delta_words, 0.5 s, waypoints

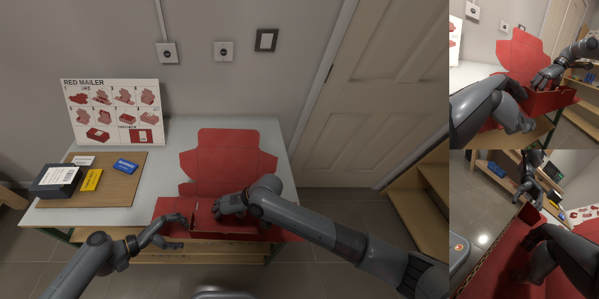R 18 697 271, -1 100 0, -100 -1 8, 53, tips 17 12 123, 27 81 125, 6 82 125, -16 82 121. L -139 677 208, 85 53 -4, -21 26 -94, 46, tips 17 -15 124, 26 -75 124, 6 -80 125, -15 -79 121. Base. Head 0 50. Camera 1516, 0 76 65, 100 0 0

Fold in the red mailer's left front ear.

R right 4 down 10 near 1 tipnear 1 open 8t499495501i500501500m500506501r500500500 L right 48 up 9 away 10 tipnear 13 ccw 8 tipleft 1 close 31t502475495i499513498m500509498r500505500 B500500500 E500500
